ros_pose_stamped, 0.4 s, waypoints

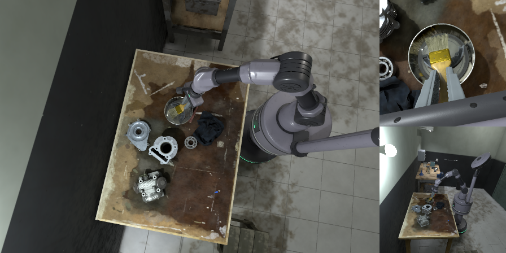R 562 25 120, 27 19 -94, 57 -82 0, 15. Camera 490 304 1164, 3 -16 -99, -98 -18 0
pose: {position: {x: 0.5623, y: 0.0254, z: 0.1199}, orientation: {x: -0.940, y: -0.297, z: -0.159, w: 0.051}}
gripper: {position: 0.0155}

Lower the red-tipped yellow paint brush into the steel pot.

pose: {position: {x: 0.5715, y: 0.0309, z: 0.0735}, orientation: {x: -0.940, y: -0.297, z: -0.159, w: 0.050}}
gripper: {position: 0.0097}
